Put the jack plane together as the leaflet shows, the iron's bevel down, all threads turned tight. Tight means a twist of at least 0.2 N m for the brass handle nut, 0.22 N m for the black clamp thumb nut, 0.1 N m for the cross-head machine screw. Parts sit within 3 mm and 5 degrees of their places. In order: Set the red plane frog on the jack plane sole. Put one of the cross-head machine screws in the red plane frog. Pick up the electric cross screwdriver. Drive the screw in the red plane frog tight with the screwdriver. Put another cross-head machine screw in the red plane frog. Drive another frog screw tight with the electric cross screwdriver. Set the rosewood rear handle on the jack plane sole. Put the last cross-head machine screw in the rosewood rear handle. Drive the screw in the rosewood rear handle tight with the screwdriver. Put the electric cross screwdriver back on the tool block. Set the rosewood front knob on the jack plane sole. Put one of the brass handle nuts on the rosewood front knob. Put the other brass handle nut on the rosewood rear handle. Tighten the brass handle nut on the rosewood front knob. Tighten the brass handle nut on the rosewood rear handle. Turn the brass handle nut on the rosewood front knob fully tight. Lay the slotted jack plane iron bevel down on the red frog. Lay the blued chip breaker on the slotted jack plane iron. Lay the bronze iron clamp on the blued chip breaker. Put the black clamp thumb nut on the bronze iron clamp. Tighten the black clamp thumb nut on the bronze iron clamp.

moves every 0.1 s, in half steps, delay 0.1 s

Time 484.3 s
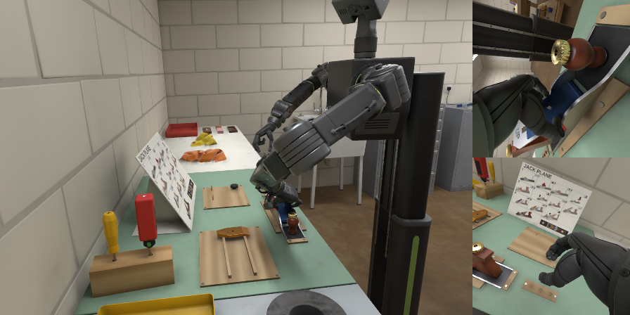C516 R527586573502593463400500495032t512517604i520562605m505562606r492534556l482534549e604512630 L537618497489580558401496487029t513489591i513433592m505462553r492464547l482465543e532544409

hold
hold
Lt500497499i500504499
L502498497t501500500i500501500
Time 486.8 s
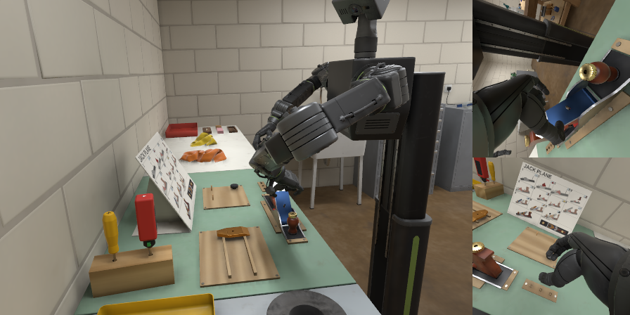C516 R527586573502593463400500495032t512517604i520562605m505562606r492534556l482534549e604512630 L536604491489586551402500479037t512495595i513426596m505463562r492466556l482468550e533532402

L467476487469466481500
L466476486468466480500e481466516
L466476486468466480500e483464515
L466476486468468480500e482466519
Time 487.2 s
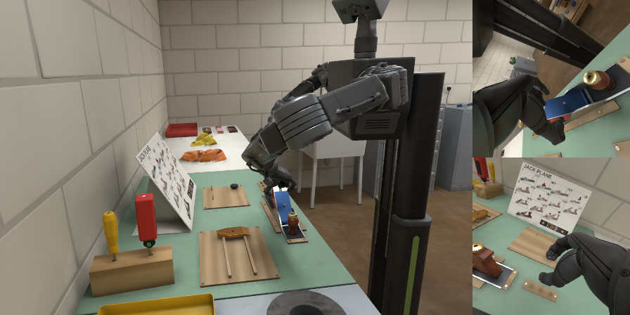C516 R527586573502593463400500495032t512517604i520562605m505562606r492534556l482534549e604512630 L530601488491594533408505461037t512495595i513426596m505463562r492466556l482468550e531527404

L466476486470468480500e484466516
L466478486470466480500
L465478483469466481500
L464478485468466480500
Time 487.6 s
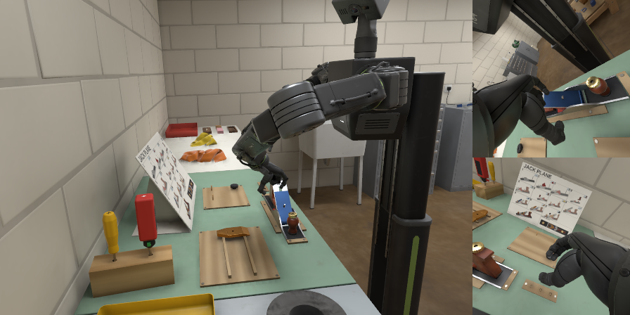C516 R527586573502593463400500495032t512517604i520562605m505562606r492534556l482534549e604512630 L525598485498599516417507444037t512495595i513426596m505463562r492466556l482468550e528522406

L464478485468468480500
L464480485469466481500
L465482483474466482500
L462488481476464486500
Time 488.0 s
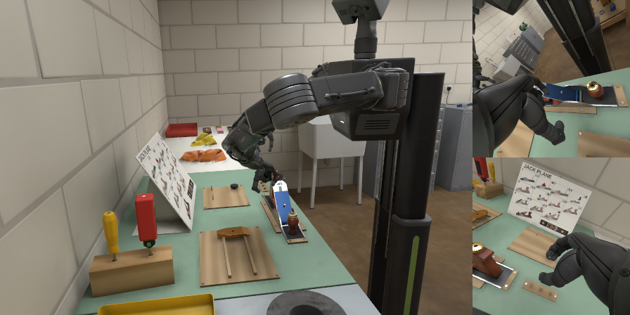C516 R527586573502593463400500495032t512517604i520562605m505562606r492534556l482534549e605512630 L519594483507600498430504429037t512495595i513426596m505463562r492466556l482468550e526519410

L460496480482460490500e499486502
L460504477488458496500
L457512475493456503500
L455520474500454507500
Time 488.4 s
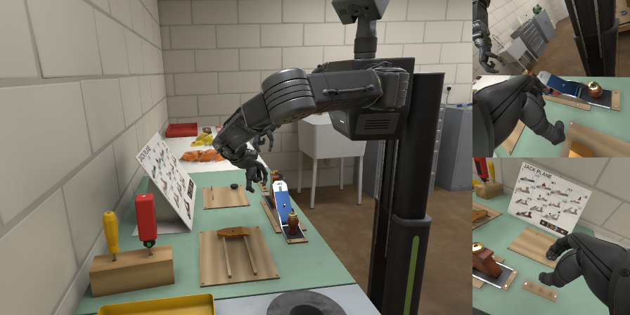C516 R527585573502593463400500495032t512517604i520562605m505562606r492534556l482534549e604512630 L513594479514599491447500415037t512495595i513426596m505463562r492466556l482468550e527517409

L455524474502452511500
L456528472504452512500
L454528471504452515500e520504470
L454528471504452515500
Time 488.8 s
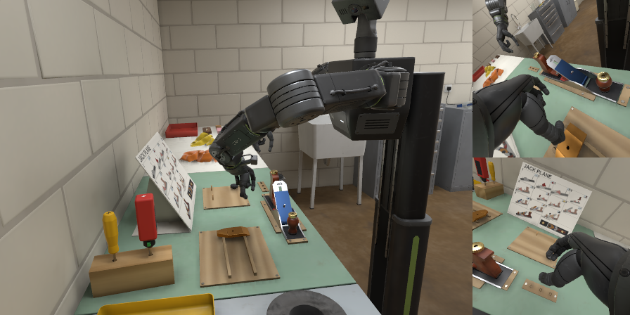C516 R527586573502593463400500495032t512517604i520562605m505562606r492534556l482534549e604512630 L505598475511599495471498404037t512495595i513426596m505463562r492466556l482468550e530519404

L453528473504452515500
L455526474505452513500
L459526474504456512500
L464522478502460511500
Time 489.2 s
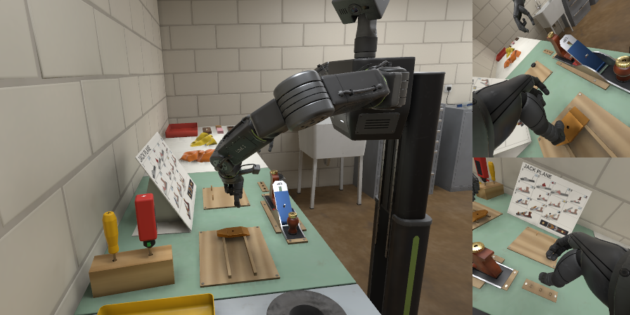C516 R527586573502593463400500495032t512517604i520562605m505562606r492534556l482534549e604512630 L497603471505600499497500400037t512495595i513426596m505463562r492466556l482468550e533520400

L473516483503470509500
L484510489503478507500
hold
L498502496
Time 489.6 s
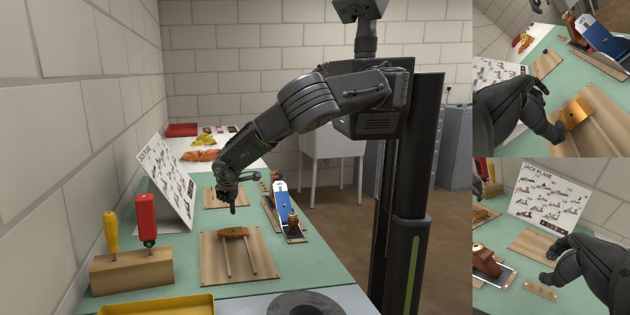C516 R527586573502593463400500495032t512517604i520562605m505562606r492534556l482534549e604512630 L493605469500600501514501401037t512495595i513426596m505463562r492466556l482468550e534520399

hold
hold
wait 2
Lt501501502i500498503m500500504
Lt501506506i502493507m499497519
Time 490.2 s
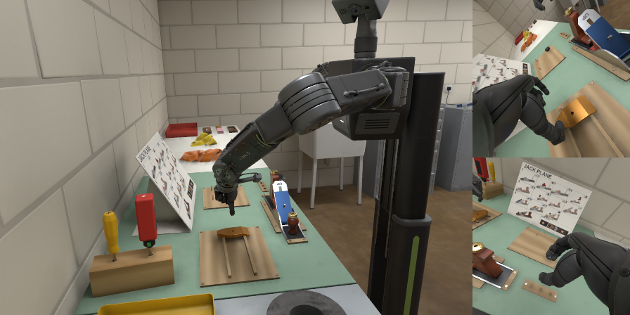C516 R527586573502593463400500495032t512517604i520562605m505562606r492534556l482534549e604512630 L492606469500600501515501401038t512495595i513426596m505463562r492466556l482468550e534520399

Lt501511508i504488508m499477536
Lt501513506i507488505m500456538
Lt501510503i505494502m501452524
Lt499505500i503498500m501469507
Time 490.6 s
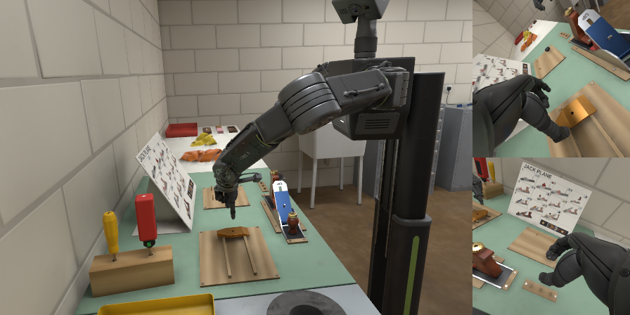C516 R527586573502593463400500495032t512517604i520562605m505562606r492534556l482534549e604512630 L492606469500600501515501401072t514508604i518411604m504435603r492466556l482468550e534520399

Lm501484500
hold
L501500498t500497501i500503501m500503500
L501512498t500491501i500508500m500511499
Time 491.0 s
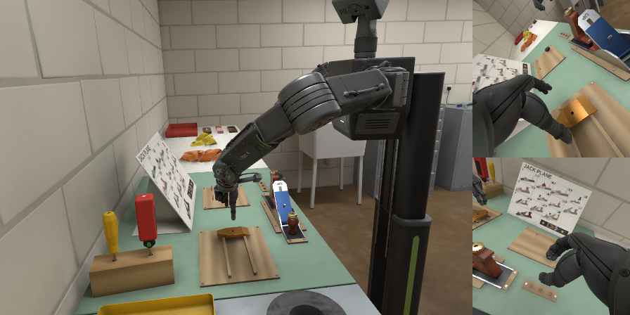C516 R527586573502593463400500495032t512517604i520562605m505562606r492534556l482534549e604512630 L492606469500600501515501401081t513510603i519413605m505411606r492466556l482468550e534520399

L503526499t500489501i500511500e493514510
L503536499t500494500m500504499
L503540499t500496500m500504501
L501530498499500502500t500497500i500502500m500503500
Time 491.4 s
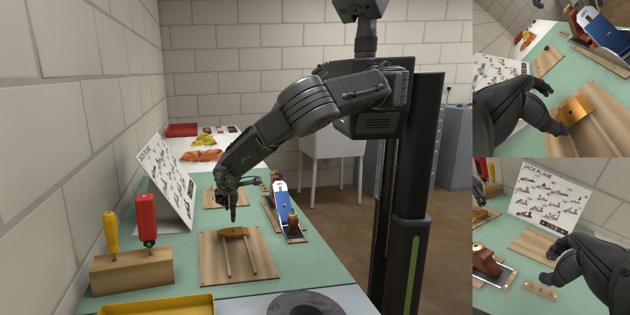C516 R527585573502593463400500495032t512517604i520562605m505562606r492534556l482534549e604511630 L492609469500600501515501401065t513500604i519424605m505421605r492466556l482468550e533523400

L503516499t500487501i500506501m500508500r500500498l500499499
Lt500497500i500501500m500501500r500501500l500500501
Lt500501500i501499500
hold
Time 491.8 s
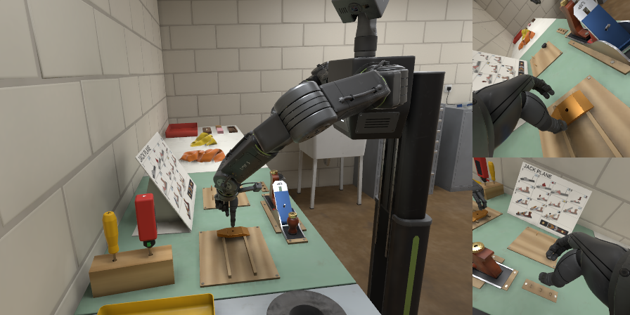C516 R527586573502593463400500495032t512517604i520562605m505562606r492534556l482534549e604511630 L492613469499600501515501401054t513493605i519427606m505426605r492466555l482467550e533524401

hold
Li500499500
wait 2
L500510500500498500500
L500522500
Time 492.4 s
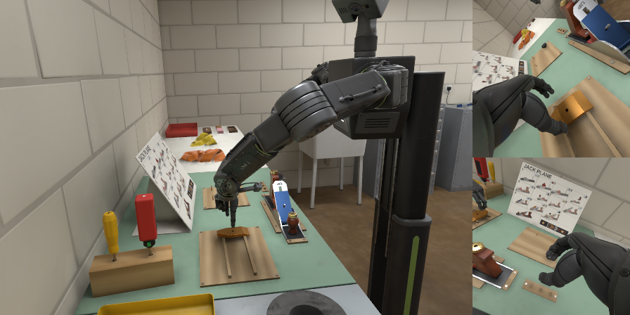C516 R527585573502593463400500495032t512517604i520562605m505562606r492534556l482534549e604511630 L492613469499600501515501401060t513497605i520424605m505424605r492467555l482468550e533524401

L502536501498498499500
L502544501498498499500
L502544501
L502538501
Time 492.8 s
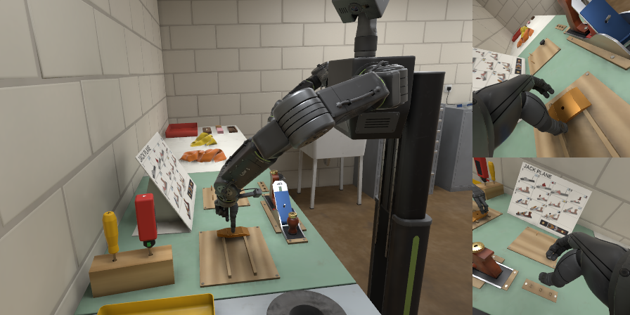C516 R527586573502593463400500495032t512517604i520562605m505562606r492534556l482534549e604511630 L492619469500600500516500401060t513497605i520424605m505424605r492467555l482468550e532529403

L501526498
L501518498
hold
L503504499
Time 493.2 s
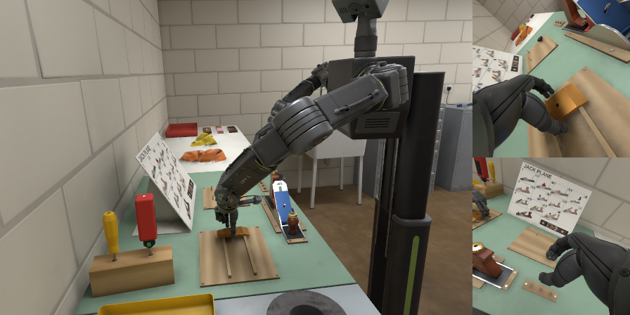C516 R527585573502593463400500495032t512517604i520562605m505562606r492534556l482534549e604511630 L492623469500600500517500401060t513497605i520424605m505424605r492467555l482468550e532532404

hold
Lt500499500i500503500m500503500
Lt500497500i500505500m500505500
Lm500505500
Lt500497500i500505500m500505500
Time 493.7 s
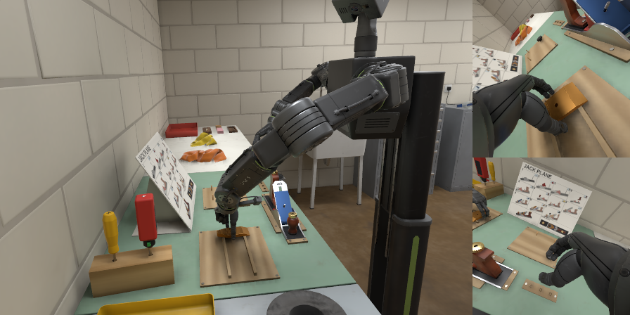C516 R527586573502593463400500495032t512517604i520562605m505562606r492534556l482534549e604511630 L492623469500600500517500401055t513496605i520428605m505428605r492467555l482468550e532532404

Lt500497500i500505500m500505500
Lt500497500i500505500m500505500
Lt500497500i500499500m500499500
Lt500496500i500498500m500498500
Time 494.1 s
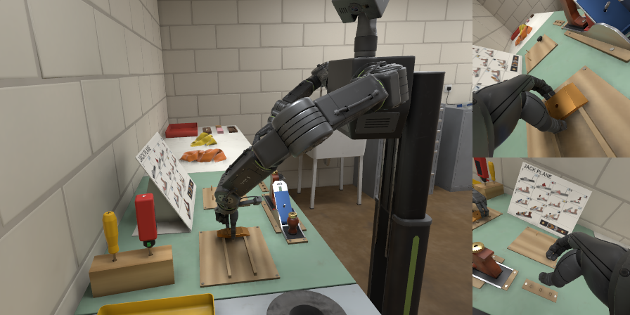C516 R527586573502593463400500495032t512517604i520562605m505562606r492534556l482534549e604511630 L492623469500600500517500401047t513493605i520433605m505433606r492467555l482468550e532532404

hold
Lt500500499i500501500m500501500
Lt500492499i499506500m500506499r500499499l501499499
Lt501482498i499510499m500511498r500500498l501500498
Lt501476496i499512498m500512497r500500497
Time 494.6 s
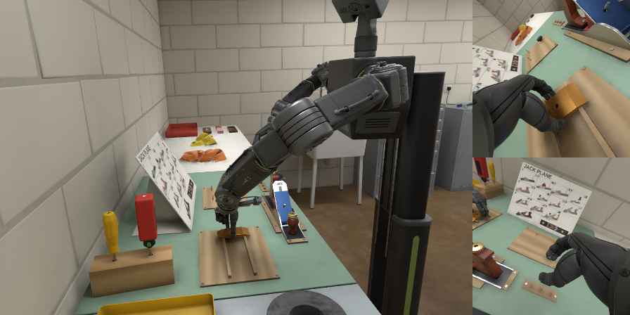C516 R527586573502593463400500495032t512517604i520562605m505562606r492534556l482534549e604511630 L492623469500600500517500401043t513490604i520434605m505434605r492466554l482467549e532532404

Ll501500498
Lt502475495i499513498m499513497r500500498l501500498
Lr500500498
Lr500500498l500500498
Lr499500498l500500498
hold
Lr500500498l500500498
hold
L501496498
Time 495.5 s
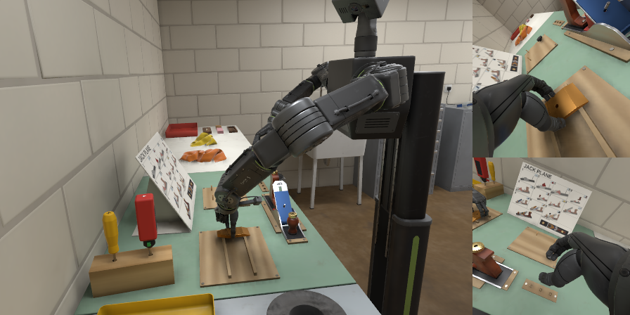C516 R527586573502593463400500495032t512517604i520562605m505562606r492534556l482534549e604511630 L492623469500600500516500401042t513489605i520434605m505434605r492467549l482467545e532532404

L501488498
L504472501499502502500r499499499l500499499e495474497
L512450504499508504500e497456491
L523428509499518509500e501440484
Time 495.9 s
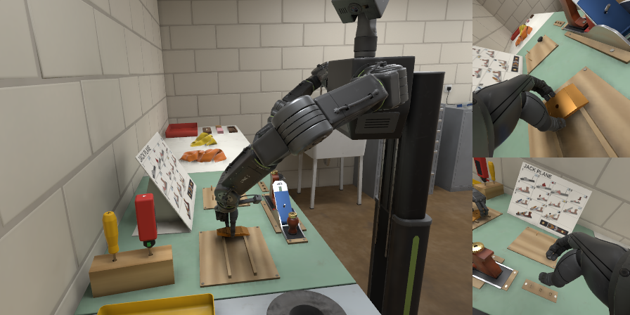C516 R527586573502593463400500494032t512517604i520562605m505562606r492534556l482534549e604512630 L492620469499600500515500401043t513489605i520434605m505434605r492466548l482466544e531529403

L534406514500528514500e514440473
L542404517500536517500t501474494r500499499l500499499e519450469
L545414519504540519500
L548434518505544521500
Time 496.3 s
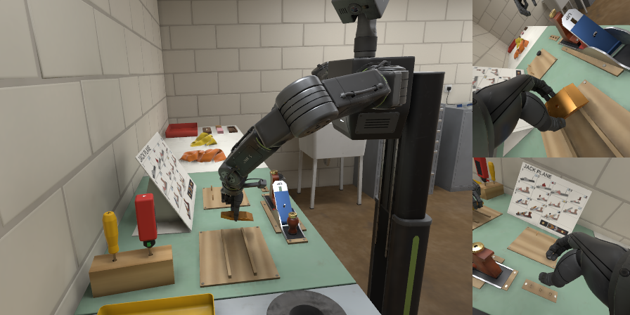C516 R527586573502593463400500494032t512517604i520562605m505562606r492534556l482534549e605512630 L497606472490600501498500400042t513489605i520434605m505434605r491465547l482465543e534520399

L550452520508546520500
L551466521508546520500
L551474521511548520500t501475495r500499500
L551476521511546520500
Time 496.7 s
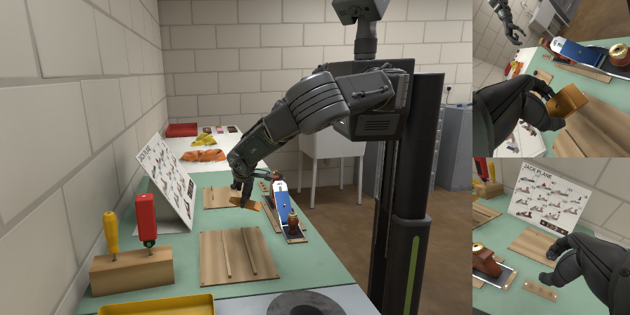C516 R527585573502593463400500494032t512517604i520562605m505562606r492534556l482534549e605512630 L504600475480598509473503404042t513489605i520434605m505434605r492465547l482465543e537520395

L552478519511548520500e514508487
L551478518511546520500
L551478518511546520500
L550478520511546520500
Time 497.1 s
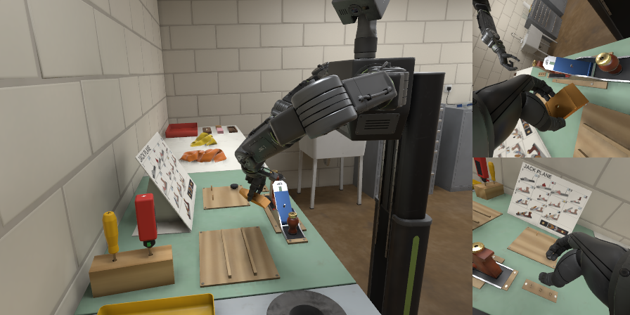C516 R527585573502593463400500495032t512517604i520562605m505562606r492534556l482534549e604512630 L512597479473594520449504414042t513489605i520434605m505434605r492464547l482465543e540522393

L550478520511546520500
L551482518512548521500
L551488518514546519500
L551496518515546517500
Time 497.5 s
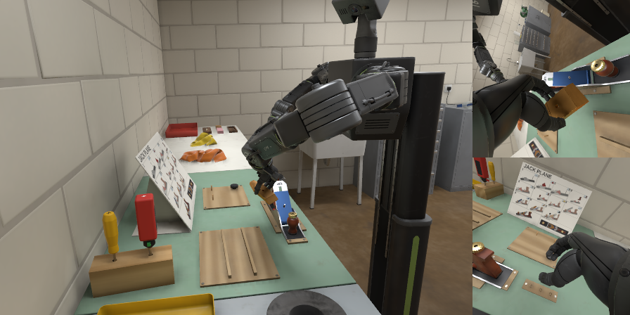C516 R527586573502593463400500495032t512517604i520562605m505562606r492534556l482534549e604512630 L520594482470589533429502430042t513489605i520434605m505434605r492464547l482465543e541524391

L548506518516546516500e501526503
L548516518518546512500e496530509
L546522517519548511500
L546526517520548509500
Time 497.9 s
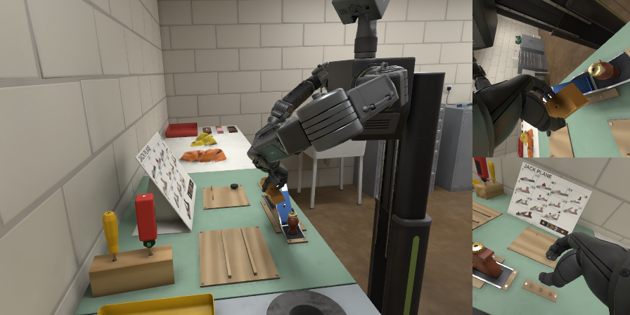C516 R527585573502593463400500495032t512517604i520562605m505562606r492534556l482534549e604512630 L527596486473583549413501450042t513489605i520434605m505434605r492464547l482465543e541528392

L546530517522548508500
L545532519522546508500
L545532519522544508500t500475494
L539536517519538508500
